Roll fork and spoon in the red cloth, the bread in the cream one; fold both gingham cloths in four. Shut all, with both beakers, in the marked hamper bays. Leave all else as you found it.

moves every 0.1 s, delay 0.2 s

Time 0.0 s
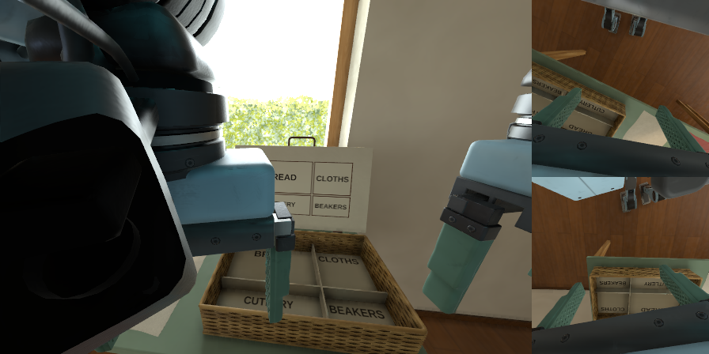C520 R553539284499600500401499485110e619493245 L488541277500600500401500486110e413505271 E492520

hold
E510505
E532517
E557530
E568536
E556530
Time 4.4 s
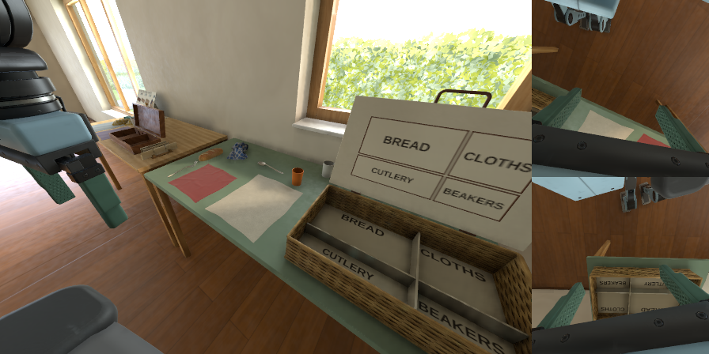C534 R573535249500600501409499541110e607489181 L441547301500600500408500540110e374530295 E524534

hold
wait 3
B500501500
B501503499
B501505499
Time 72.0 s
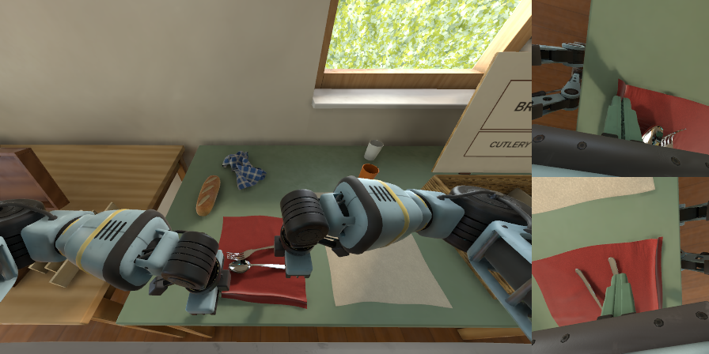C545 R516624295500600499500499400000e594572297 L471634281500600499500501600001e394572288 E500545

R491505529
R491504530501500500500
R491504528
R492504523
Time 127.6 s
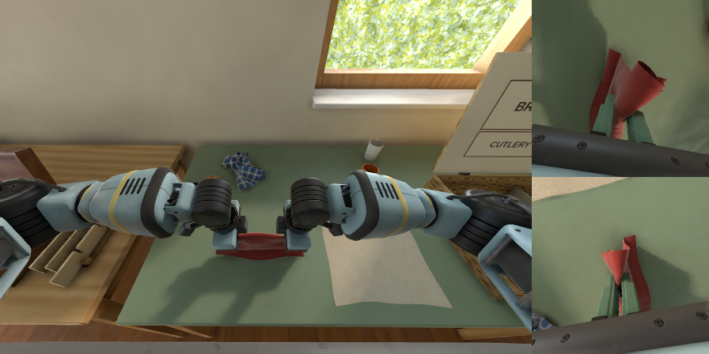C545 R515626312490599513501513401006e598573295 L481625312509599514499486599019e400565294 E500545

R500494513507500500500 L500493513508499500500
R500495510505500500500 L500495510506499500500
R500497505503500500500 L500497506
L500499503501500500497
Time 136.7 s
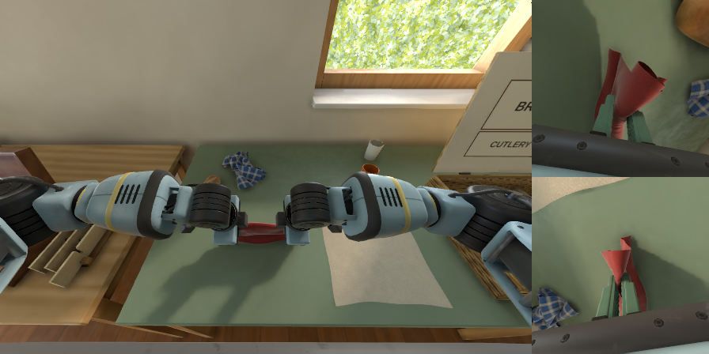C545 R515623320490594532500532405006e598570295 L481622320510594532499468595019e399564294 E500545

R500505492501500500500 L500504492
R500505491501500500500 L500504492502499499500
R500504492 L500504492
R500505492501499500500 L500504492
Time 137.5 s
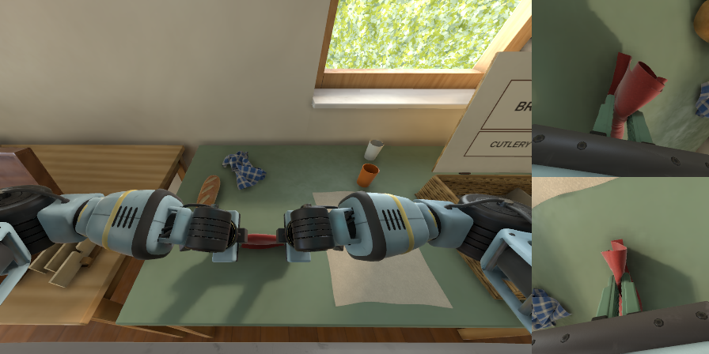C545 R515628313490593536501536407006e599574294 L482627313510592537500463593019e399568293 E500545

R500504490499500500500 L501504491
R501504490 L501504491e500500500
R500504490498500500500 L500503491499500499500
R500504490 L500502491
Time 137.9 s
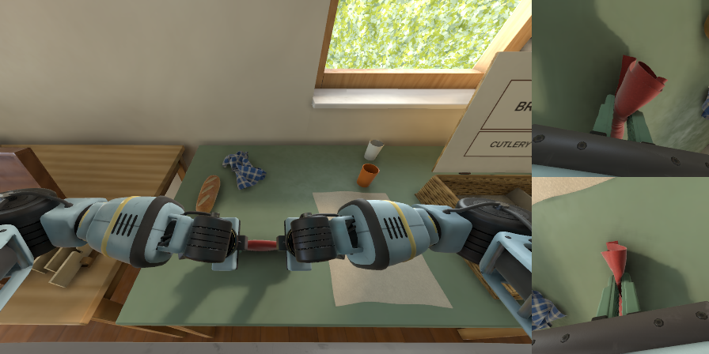C545 R515630309490593536501536407006e599576293 L482629309510593536499464593018e399570292 E500545

R500504490497500499500 L500504490497499500500
R500503490496500499500 L500504491496499500500
R500504490495500500500 L500503491495499499500
R500504489494500500500 L500503490495499499500
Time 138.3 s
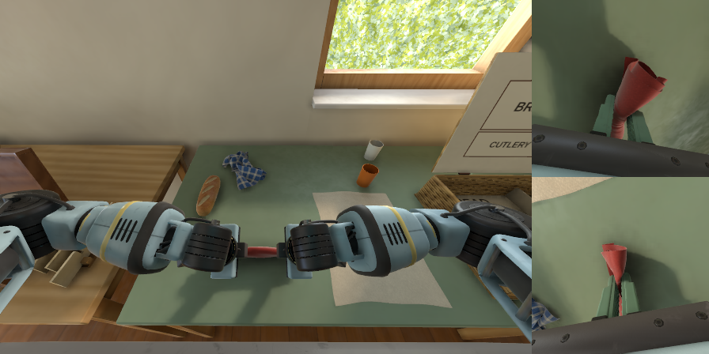C545 R516632306490594533501534406006e598578292 L482631305510594533500466594019e400571292 E500545

R500503491495500500500 L500502491496499500500
R500502493496500500500 L500501494497500500500
R500502496 L501501497
hold
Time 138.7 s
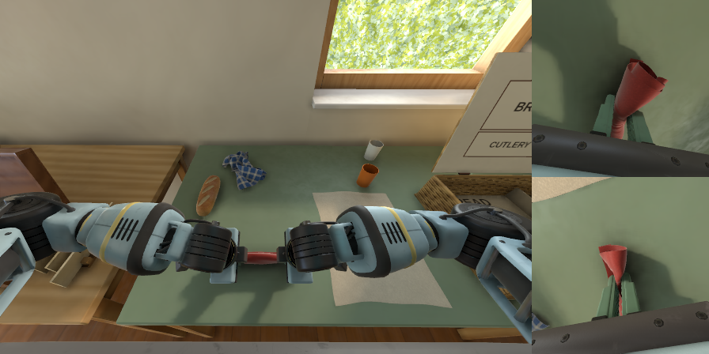C545 R515633302491596527500527404006e598579292 L482632301510596527499473596019e399572292 E500545

hold
L500499500
hold
L500499501500499500500
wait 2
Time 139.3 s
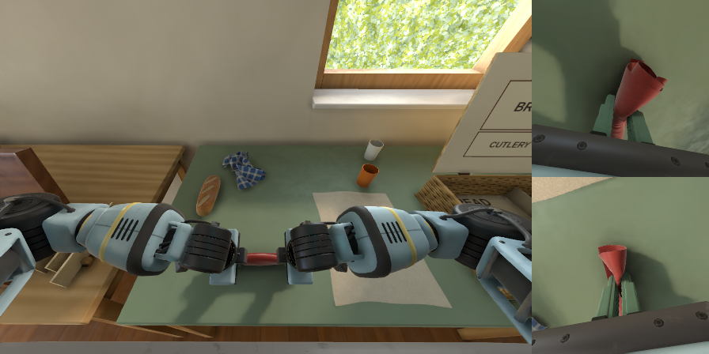C545 R515633301490596525500525403006e598579292 L482632300510596525500475597018e399572292 E500545

hold
hold
hold
hold
hold
L500500500
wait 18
R500503499499499500518 L500502500499499500513
R500504499499499500536 L500504500499500500525
R500503500499500500500
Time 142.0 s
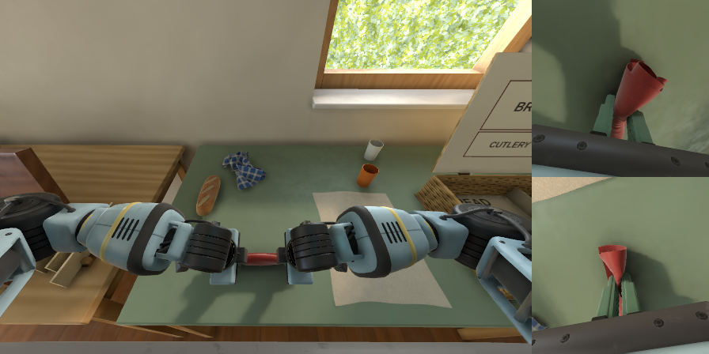C545 R515633301490596525500525403006e598579292 L482632300510596525499475597020e399572292 E500545

hold
hold
hold
hold
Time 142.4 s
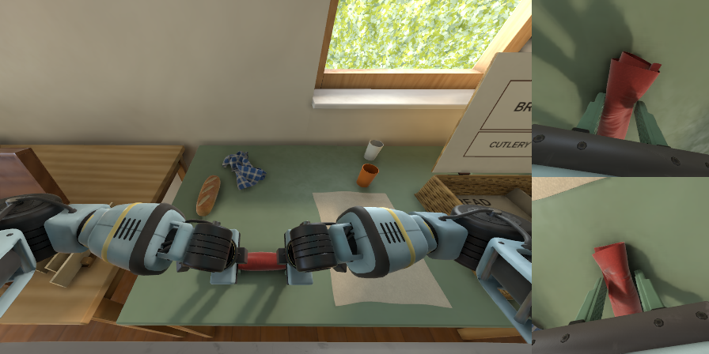C545 R515634301490597524501524403042e598580292 L482633300510596524499476597043e399572292 E500545

hold
R500497500 L500493499498500500500
R500493499499500501500 L500484497496500500500
R500490498498500501500 L500475496495500500500
R500489498497500500500 L498472496494499500540
R500488498497500500500e499491504 L493476502494496500540
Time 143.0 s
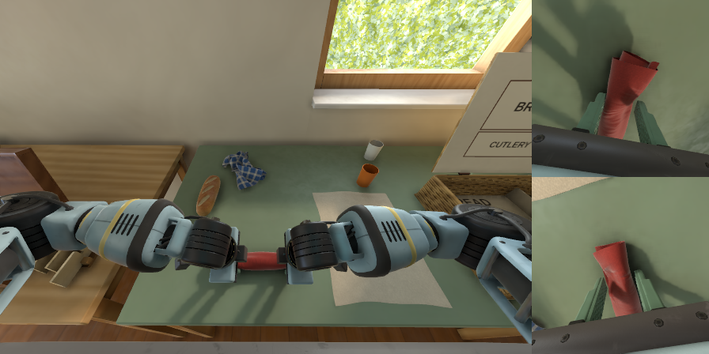C545 R515633300490597523501523403042e599579292 L482630300510597522500478598043e399571292 E500545

R500487498497500500500 L488483510495492500540
R500488498497500500500 L484489516496489500532
R500488497 L482491519497488501500
R500487497498501500500 L481492520498488501500e489490495
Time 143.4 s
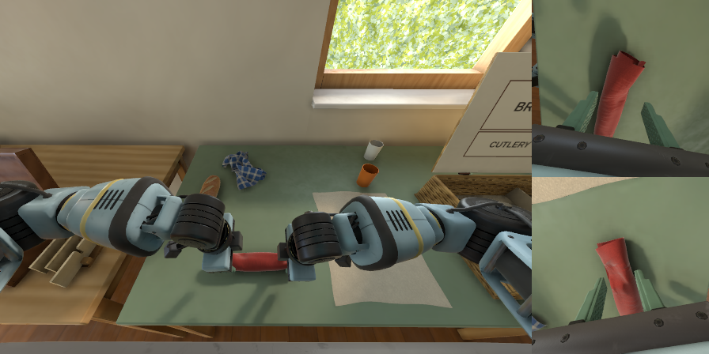C545 R515628300490597520501520402042e599576293 L480621300509598515496485599064e396565292 E500545

R499488498497501500513 L481492520498487500500e488490494
R495492500497500499500 L482492520497487500500
R491496501497500498500 L482492521497487501500
R488497501497500498500 L482493520498488501500
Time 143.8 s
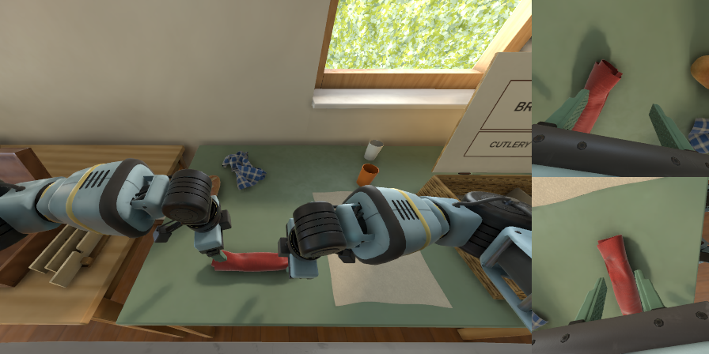C545 R515622298490598516500516401047e598573294 L471616309506599512476490597089e391561290 E500545

R488497501497500498500 L481492519498488501500
R488497501497500498500 L481491520498487500500
R488497501497500498500 L482492520497487500500
R488497501497500498500 L481493520497488501500
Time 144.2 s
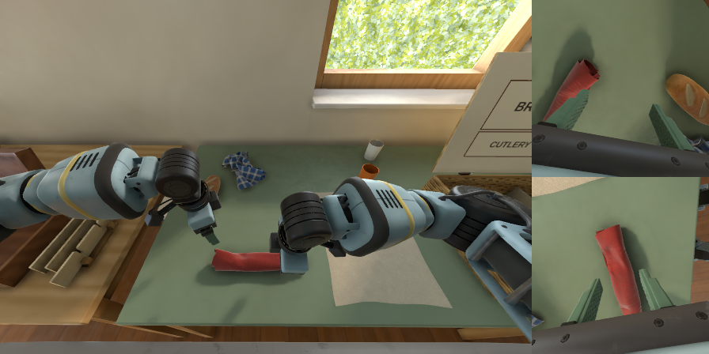C545 R511620299492599511500511401055e592572297 L463613318503600509458494591089e388559288 E500545

R488497502497500498500 L481492520498488501500
R488498501497500498500 L482492519498488501500
R488498501497500498500 L482492519498487500500
R489497501497500498500 L482492519498487500500
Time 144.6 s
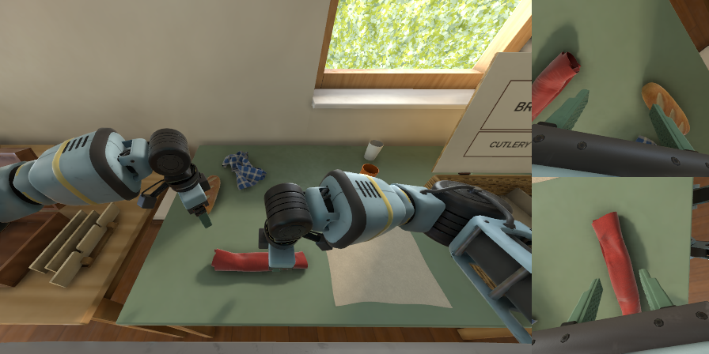C545 R506619299496600506500506400055e585572299 L455609326502600505442497581089e386557286 E500545

R489497502497500499500 L482492519498488501500
R490498501497501499500 L485493516498490501500
R493499501498501499500 L490495512498493500500e502495502
R496499501 L495498507499496500500e501495501
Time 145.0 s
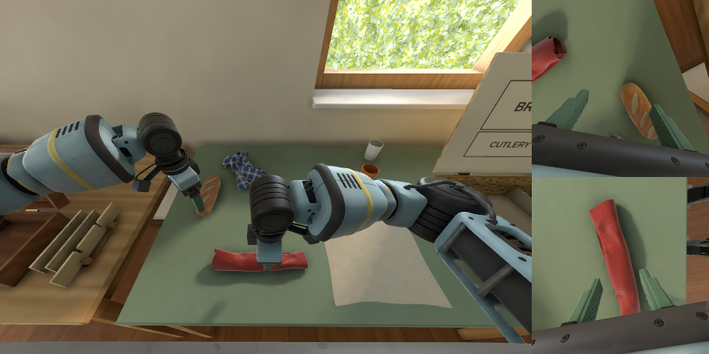C545 R501618300498600502501502400055e579571301 L447606334501600502428499569089e386556286 E500545

hold
hold
hold
R500502500500500500517 L500502503500498500500
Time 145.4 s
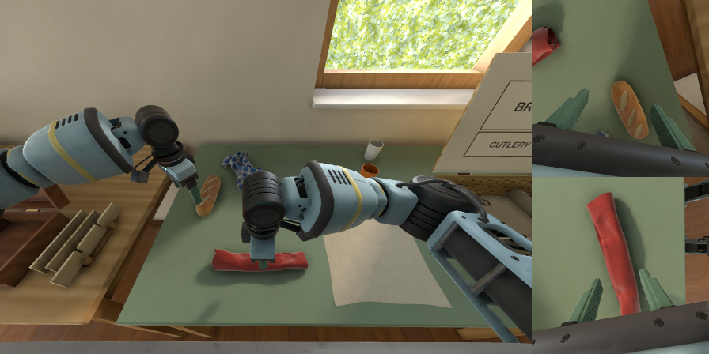C545 R499618300499600500500500400055e576571302 L445605338500600500423501564089e386554287 E500545

R499503500 L501504507500494500500
R499505500 L502507511500491500500
R499506500 L502509514500489501500
R499507501 L501510515501489501500
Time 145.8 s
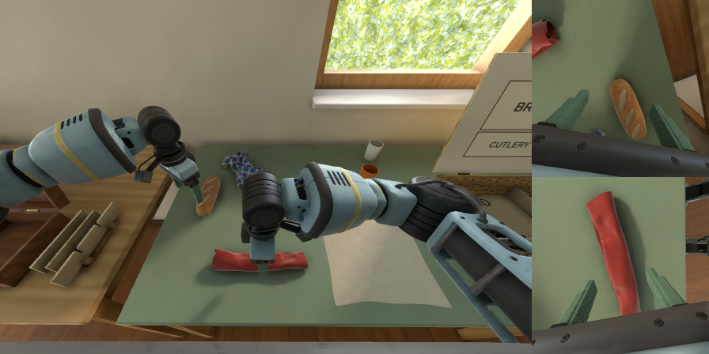C545 R498619300499600500500500400072e576571302 L445606340500600500419501559089e387555288 E500545

R499507501 L502510515501489500500
R498507500 L502510515500488500500
R498507500 L502509515500488500500
R498507501500499499500 L502509515501488500500
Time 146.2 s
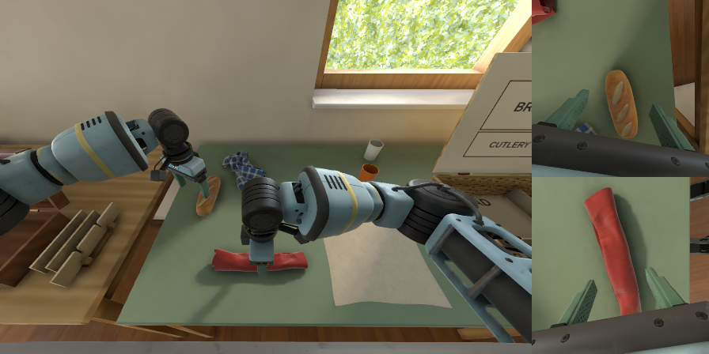C545 R498622300499600500500500400072e576573301 L446610346500600500411500545089e391557290 E500545

R498506501 L502509515501488500500
R498506500500500500500 L502510515500488500500
R499507500 L502510515500488500500
R499507501 L503510515501489500500
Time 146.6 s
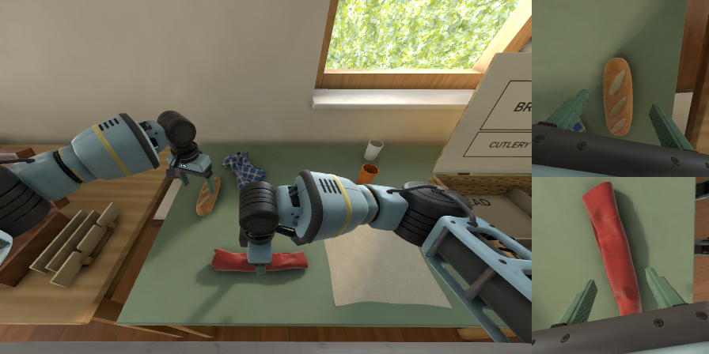C545 R497625301500600500501500400072e575574301 L447614353500600500404500528089e396559293 E500545

R499506501 L502509515501489500500
R499505500 L501507512500490500500
R499504500 L501505509500493501500
L501503505
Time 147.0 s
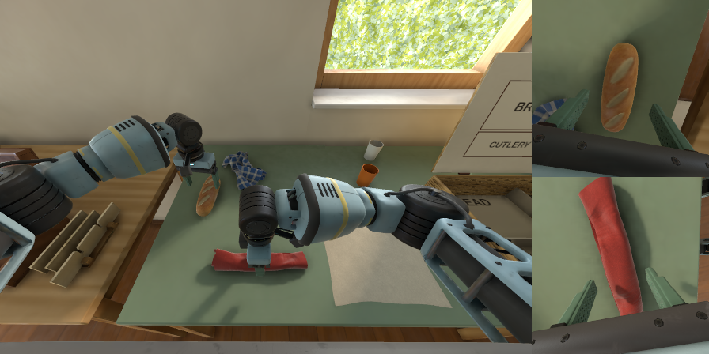C545 R497627301500600500500500400072e574576300 L448618359500600500401500511089e402561296 E500545

L501501501501499500500
R500500500
hold
R500501500500500500497 L500501500
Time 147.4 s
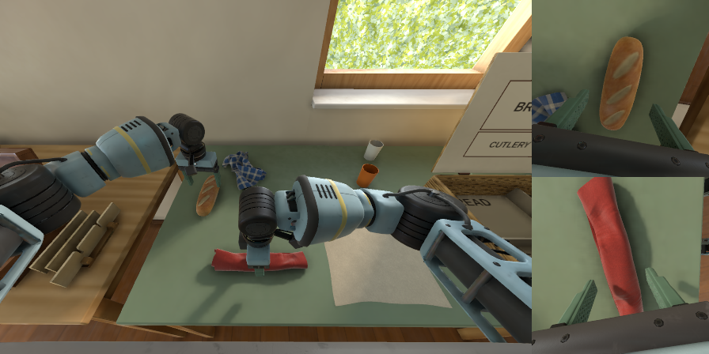C545 R496628301500600500500500400072e574576300 L448619361500600500400500506089e405561297 E500545

R500502500 L500503500
R500503500500500500497 L500506499
R499505500 L500510499e500502500
R500507500 L500512499499500500500e501502500
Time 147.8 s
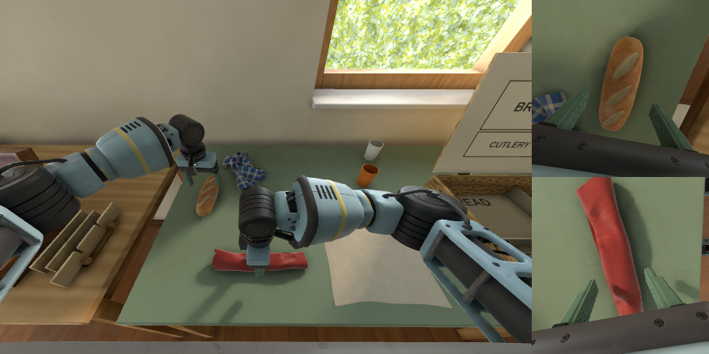C545 R496629301500600500500500400069e574576300 L448620361500600501400500506089e404562297 E500545

R500508499e500500500 L500513499
R500508500 L500513499
R500507500 L499513499
R500508499 L499514499
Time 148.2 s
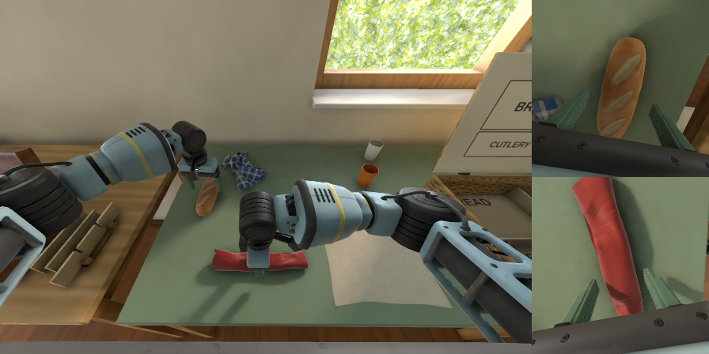C545 R496632301500600500500500400066e574577300 L448625360500600500400500506089e405563297 E500545

R500508499 L500514499
R500508500 L500513499
R500506500 L500510499
R500504499 L500508499
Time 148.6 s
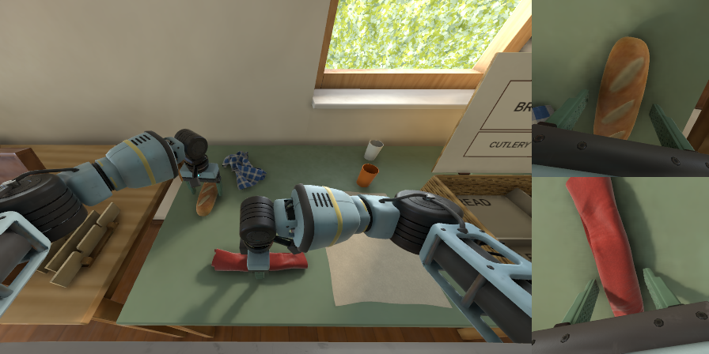C545 R496635300500600500500500400066e574578299 L448630360500600500400500506089e405566296 E500545

hold
R500501500
L500500500
hold
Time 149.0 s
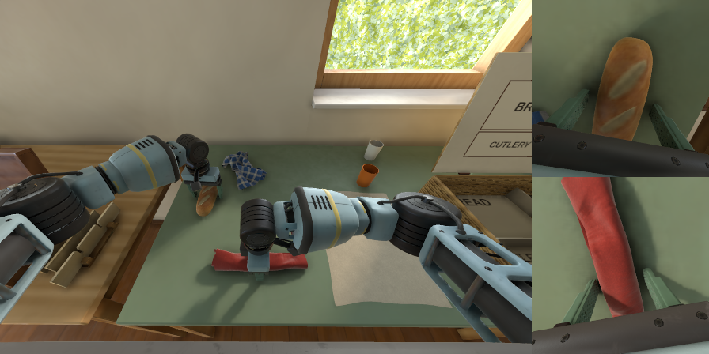C545 R496637300500600500500500400066e574579299 L448634360500600500400500506089e406568296 E500545

L500500500500500500497
hold
L500500500500500500496
hold
L500500500500500500497
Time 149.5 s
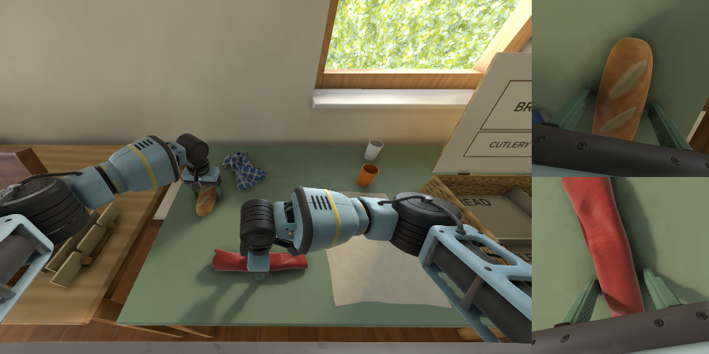C545 R496637300500600500500500400066e574579299 L448634360500600500400500506085e406568296 E500545

hold
L500500500500500500497
hold
L500500500500500500497
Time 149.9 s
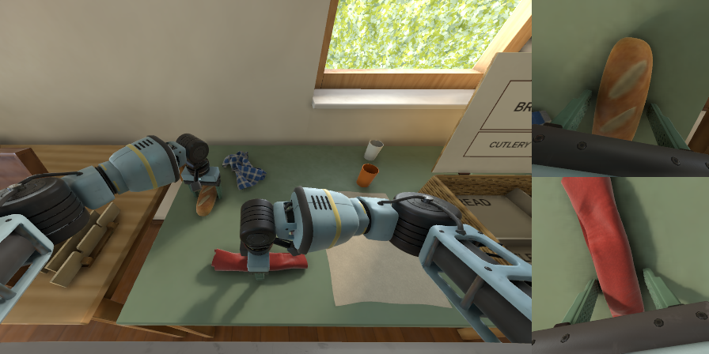C545 R496637300500600500500500400066e574579299 L448634360500600500400500506078e406568296 E500545

hold
L500500500500500500497
hold
L500500500500500500497
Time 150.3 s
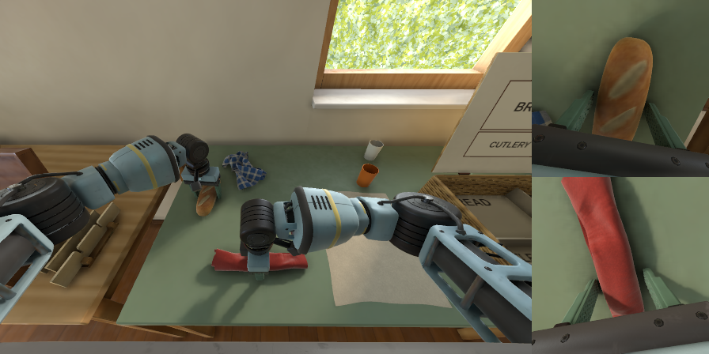C545 R496637300500600500500500400066e574579299 L448634360500600500400500506072e406568296 E500545

hold
L500500500500500500497
hold
L500500500500500500497
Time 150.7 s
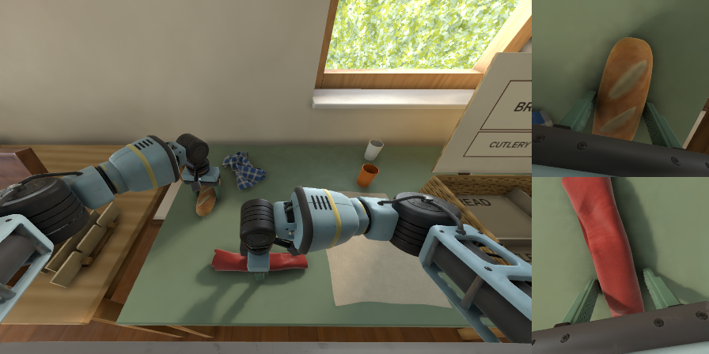C545 R496637300500600500500500400066e574579299 L448634360500600500400500506067e406568296 E500545

hold
hold
hold
R500500500500500500497 L500500500500500500497
L500500500500500500496
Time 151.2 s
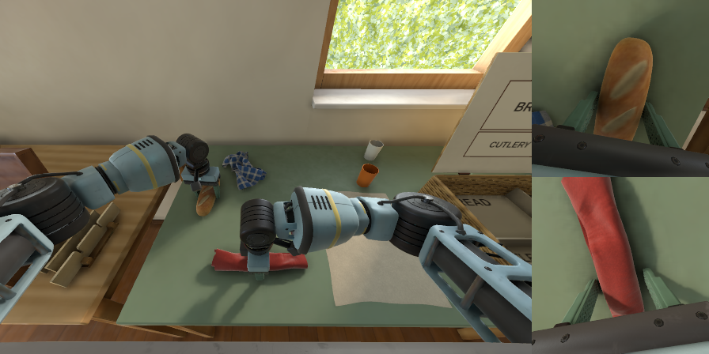C545 R496637300500600500500500400066e574579299 L448634360500600500400500506064e406568296 E500545

R500500500500500500497
hold
R500500500500500500497
L500500500500500500497
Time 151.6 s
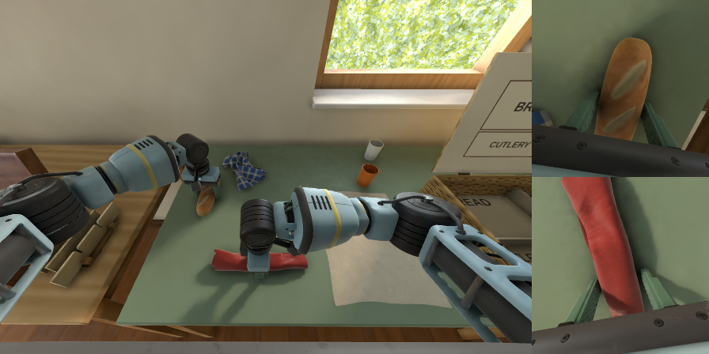C545 R496637300500600500500500400060e574579299 L448634360500600500400500506061e406568296 E500545

R500500500500500500497 L500500500500500500496
L500500500500500500509
R500500500500500500497 L500500500500500500497
hold
